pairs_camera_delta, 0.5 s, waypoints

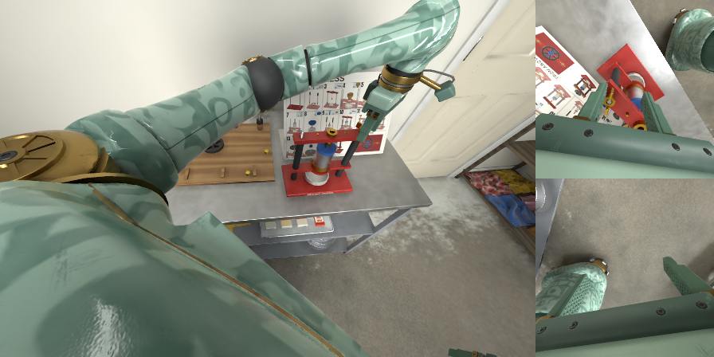R 526 484 436, 0 58 81, 77 52 -37, 110. L 263 -124 468, 0 58 81, -72 56 -40, 52. Base. Head 40 55. Camera 1358, 0 -58 -82

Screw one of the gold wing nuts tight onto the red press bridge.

R: position x=+0 y=+0 z=+0 | L: position x=-30 y=+6 z=-4 rotation rx=+0.0 ry=-4.7 rz=-6.9 | base forward=+0 left=+0 turn_left=+0.0
